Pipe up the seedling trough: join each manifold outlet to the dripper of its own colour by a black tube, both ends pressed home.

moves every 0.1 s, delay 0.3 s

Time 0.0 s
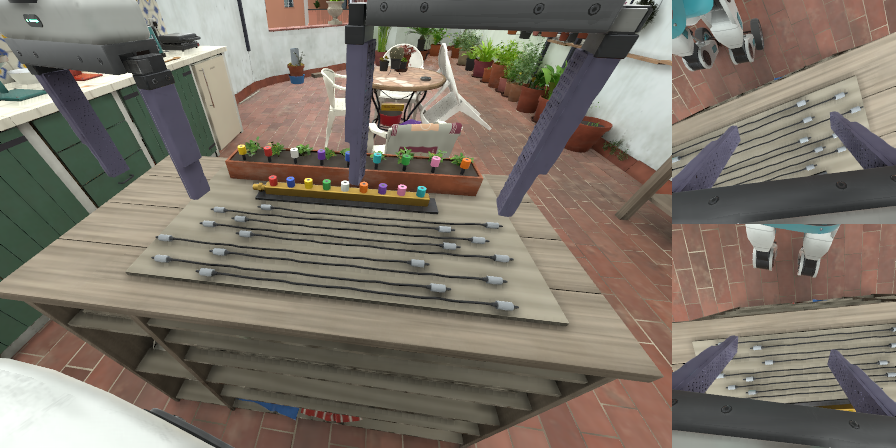C542 R521537301500600500406500535128e576483252 L442545318500600500406500535128e386490269 E521542

hold
B500500505
B500500517
B500500532
B500500547
R498500500 L498500499 B500500558
B500500565
B500500568
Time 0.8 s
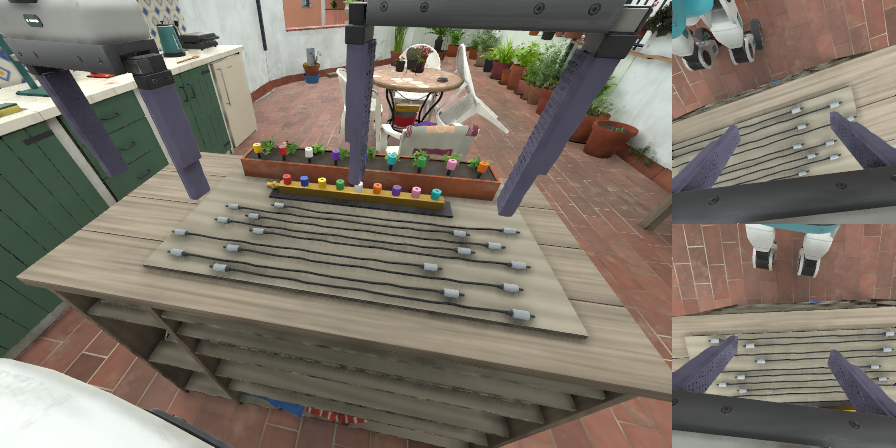C542 R521537301500600500406500535128e577483250 L442545318500600500406500535128e387490271 E521542

B500500566
B499500560
B499500550
B500500537
R501500500 L501500501 B500500522
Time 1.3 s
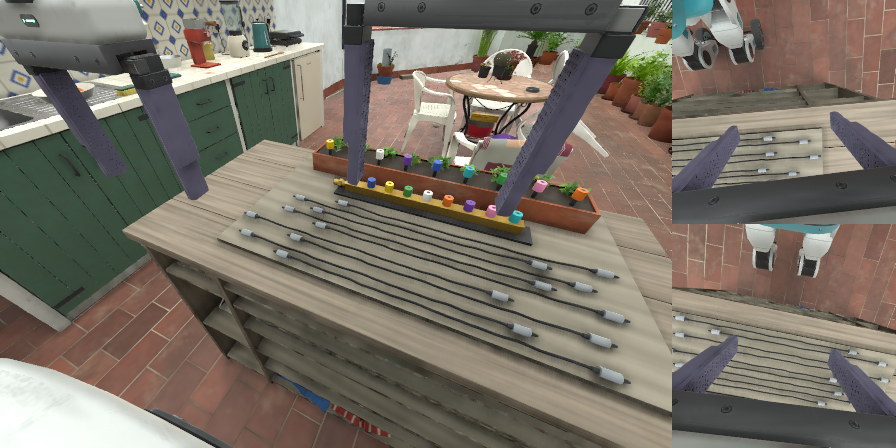C542 R520537301500600500406500535128e576483252 L442545317500600500406500535128e386490269 E521542

hold
R502500500 L502500500 B501500499
B503500496
B504500496
B504500496
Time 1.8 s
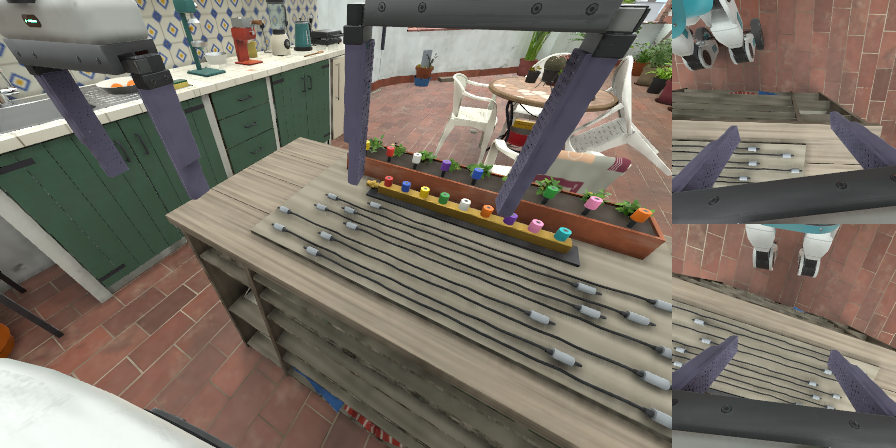C542 R521537301500600500406500535128e576483252 L442545318500600500406500535128e386490269 E521542

L499500500 B505500496
B506500495
B507500494
B508500493
B509500492
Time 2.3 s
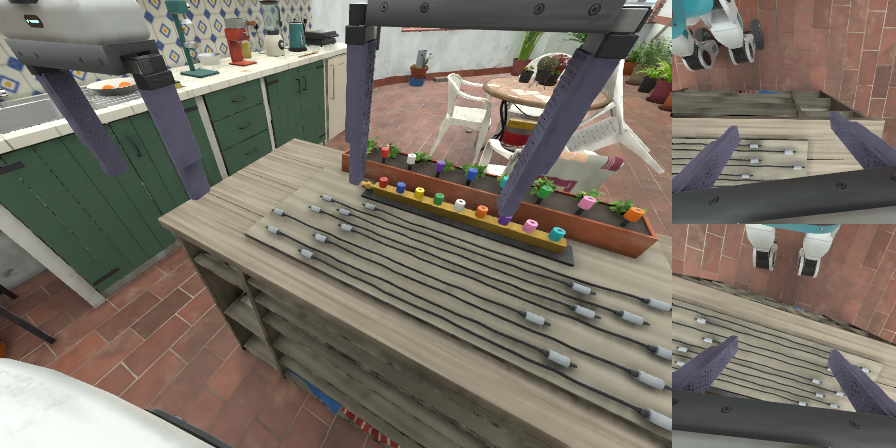C542 R521537301500600500406500535128e576483252 L442545318500600500406500535128e386490268 E521542

B509500491
B510500491
B510500491
B510500491
B510500490
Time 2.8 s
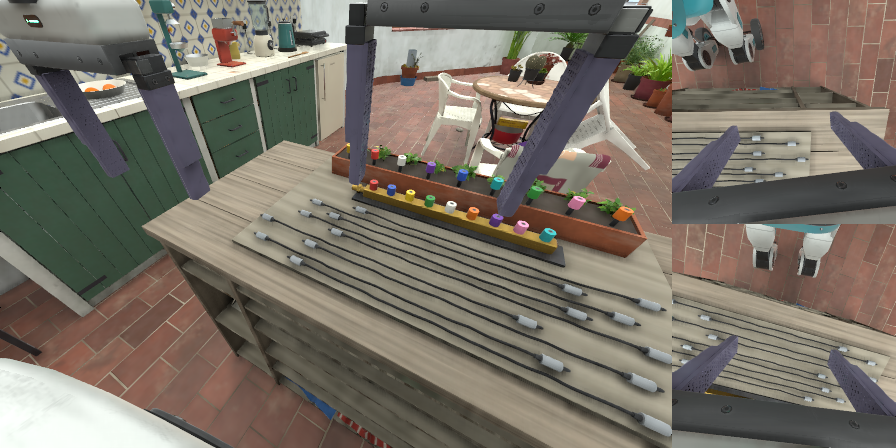C542 R521537301500600500406500535128e576483251 L442545318500600500406500535128e386490268 E521542

B511500490
B510500491
B510500491
B509500491
B509499492
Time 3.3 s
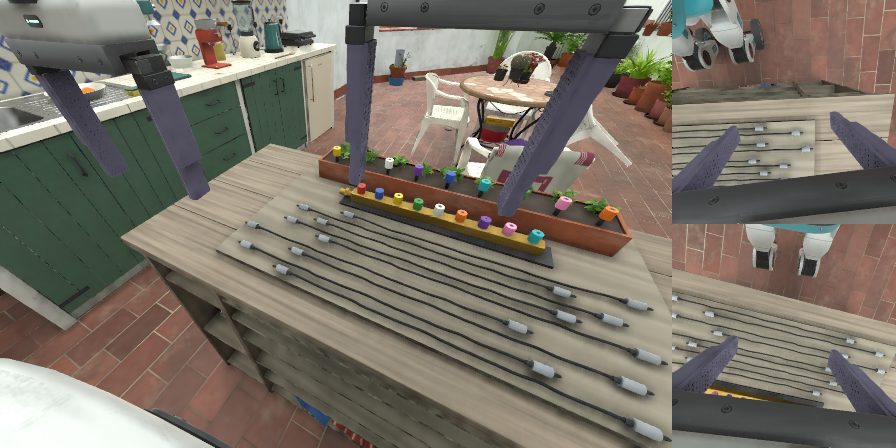C542 R521537301500600500406500535128e576483252 L442545318500600500406500535128e386490269 E521542

B508499493
B508500493
B507501494
B506500495
B504500496
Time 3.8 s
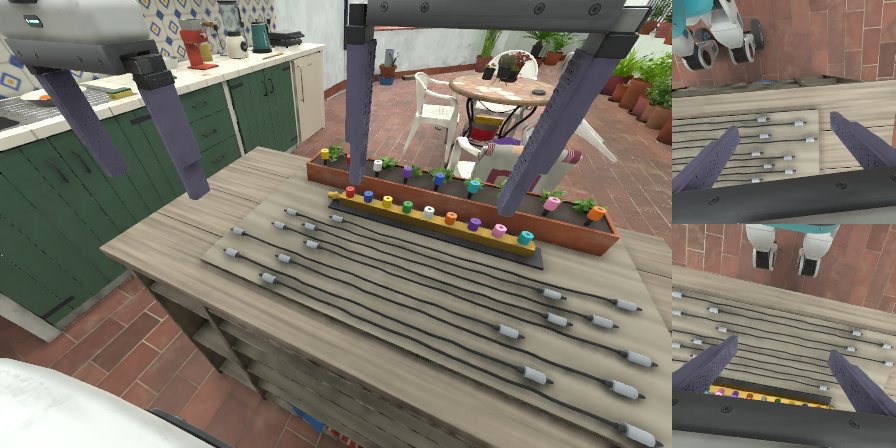C542 R521537301500600500406500535128e576483251 L442545318500600500406500535128e386490268 E521542

B503500496
B503500497
hold
hold
hold
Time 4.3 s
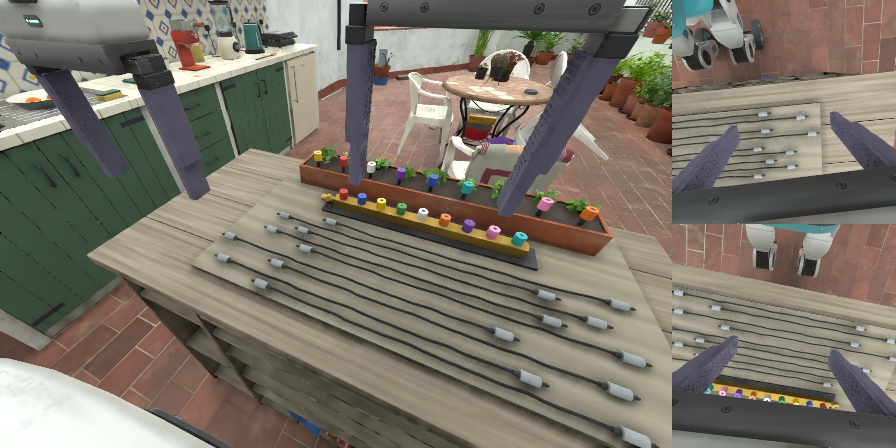C542 R521537301500600500406500535128e576483252 L442545318500600500406500535128e386490269 E521542

hold
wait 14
E499500
E484503
E458508
E432513
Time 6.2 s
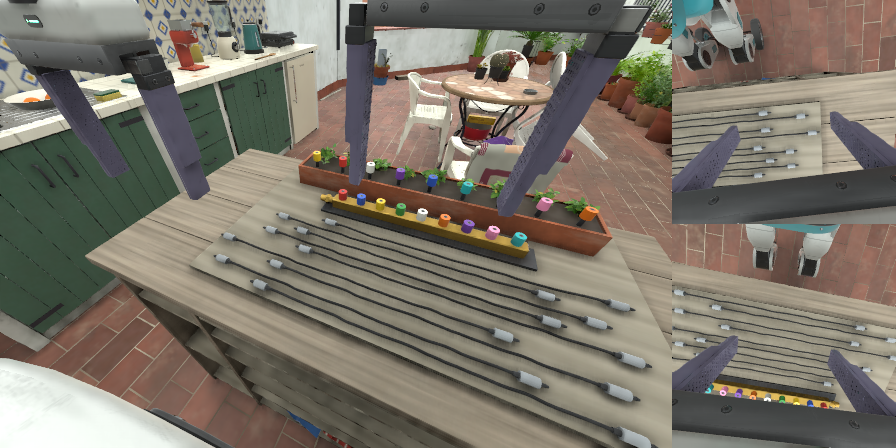C542 R521537301500600500406500535128e576483252 L442545318500600500406500535128e386490269 E521542

E422514
E435512
hold
hold
hold
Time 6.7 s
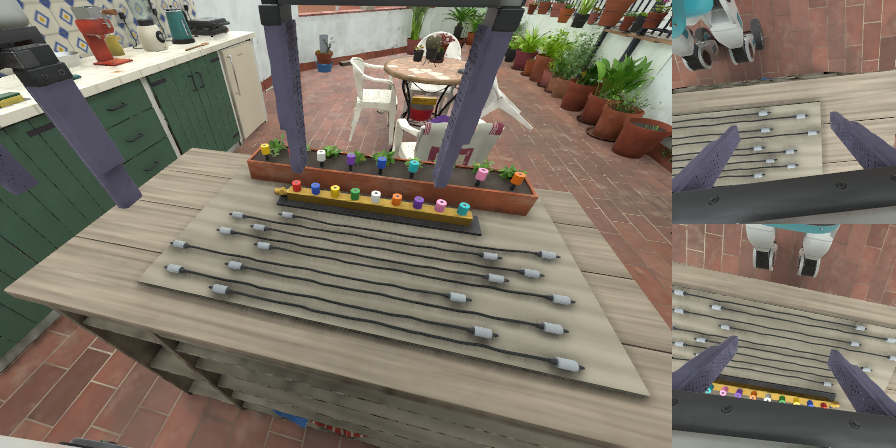C544 R503536304500600500401500513128e568482269 L423544302500600500401500512128e380489242 E508544

hold
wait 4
L499500500
L497501501501501500500
L494502502502502500500
L491503502502502500500e497504495
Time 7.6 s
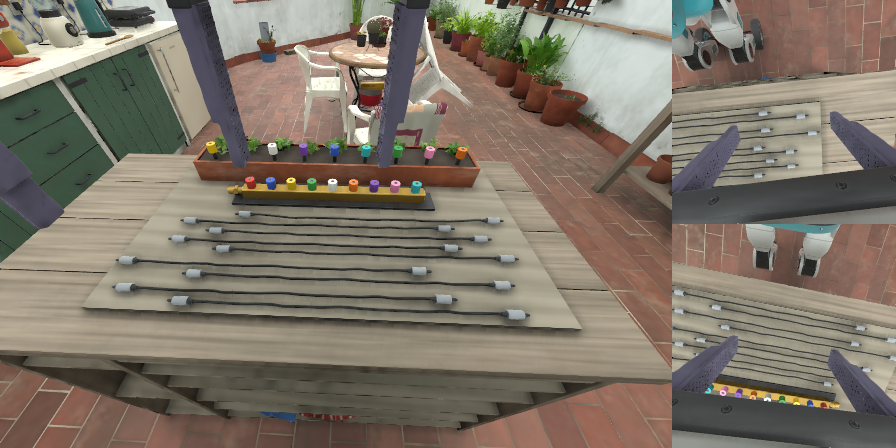C546 R493535304500600500400500499128e562482278 L413544291500600500400500499128e379488226 E500546

L489504502503503500500e497504493
L487505503504504501500e494508492
L486507504504505501500e493510492
L484508505504506501500e493511492
L482509505505507501500e492513491
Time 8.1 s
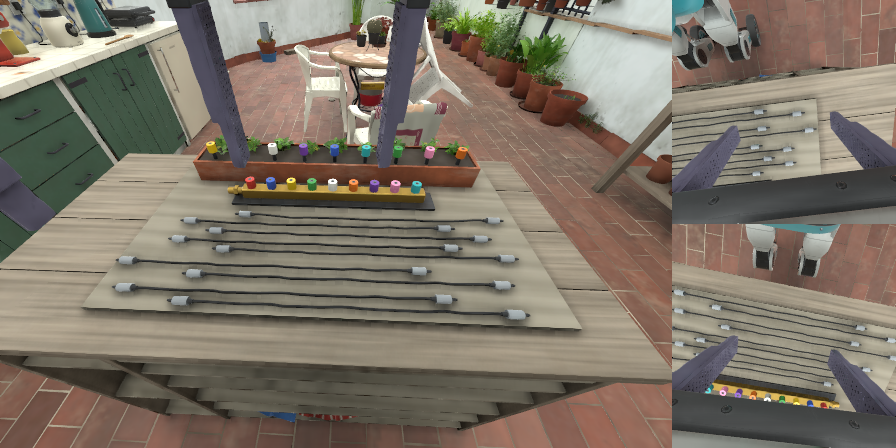C546 R493535304500600500400500499128e562482278 L409545292500600504400500503128e377491223 E500546

L482511506505508501500e491515490
L482513507505509502500e490517491
L482514507506510502500e490519492
L483516508506512503500e489522491
L485518510507514504500e490523494
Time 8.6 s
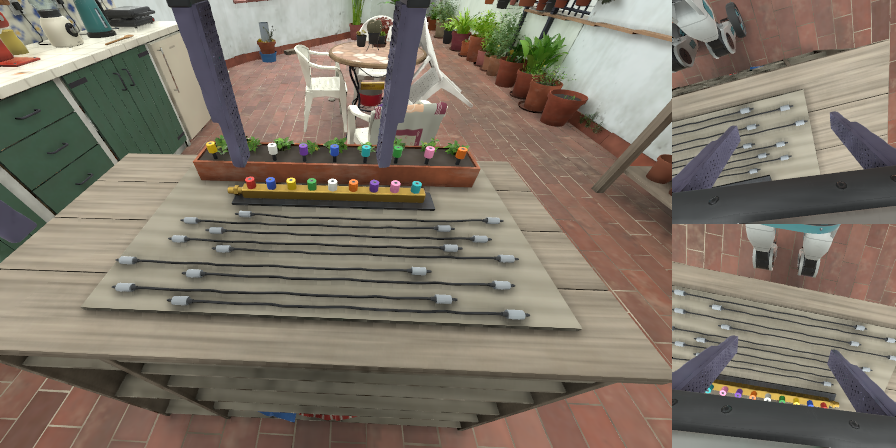C546 R493535304500600500400500499128e562482278 L400550295500599513401498515128e373498219 E500546

L487519513507516504500
L490519515507517505500
L495521516507519506500e492526502
L499521519508521507500e492529505
L504519523508523508500e492530508
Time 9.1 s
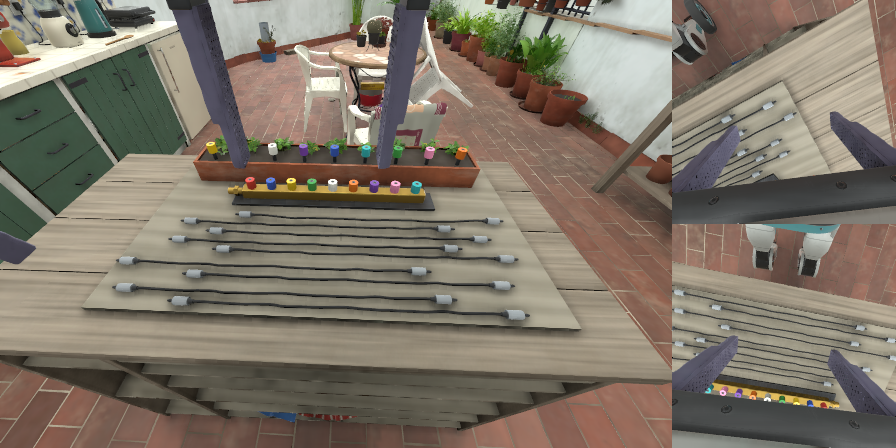C546 R493536304500600500400500499128e562482278 L391559300499597525408489538128e367511215 E500546

L510518525509526509500e494530513
L516516528510528511500e495529516
L523512531511530513500e497524520
L529509532512531515500
L535504533513533517500e501521527
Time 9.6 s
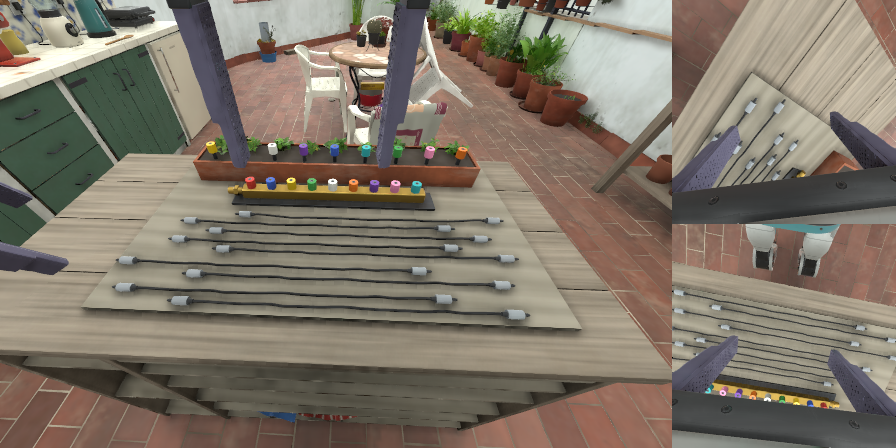C546 R493535304500600500400500499128e562482278 L391569310499593538431472566128e362527219 E500546

L542499533514535519500e502520533
Re501500501 L549493533516536522500e505510533
L554487530518537524500e507503535
L561482528520538526500e508499536
L564483526521533517500e509498530
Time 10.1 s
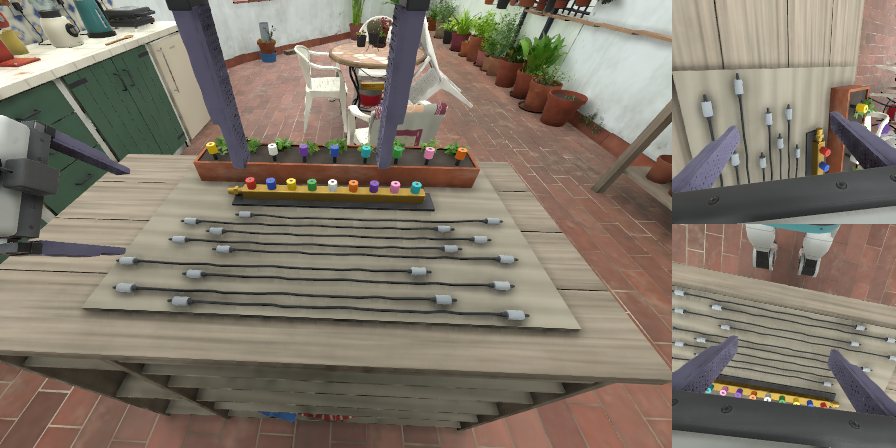C546 R493536304500600500400500499128e562482278 L409574330504581559499441581128e362540233 E500546

L555489522517520496500e505501513
L540497516510508478500e500507497
L529498512505503470500e497511489
L524496509503503469500
L521489510505504471500
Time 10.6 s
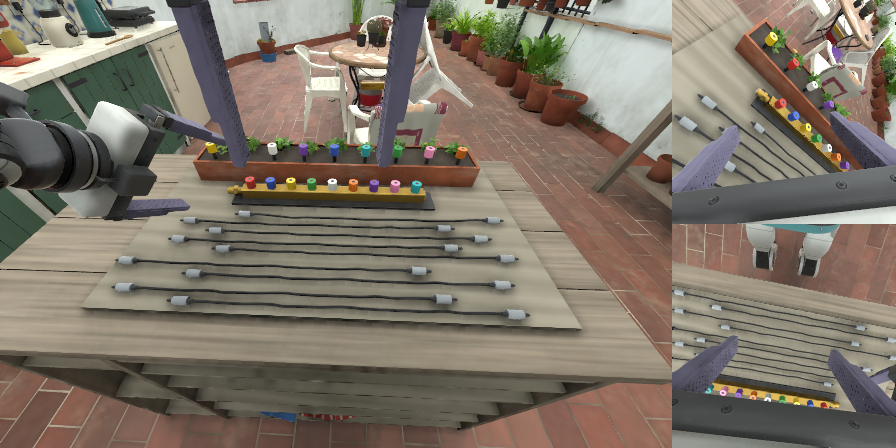C546 R493535304500600500400500499128e562482278 L439566344519562576558430542128e366540249 E500546

L520471516511506475500
L523448522520510482500e504504511
L528435520526513488500e507500520
L533436509527517492500e509500523
L535445497526520496500e510499523
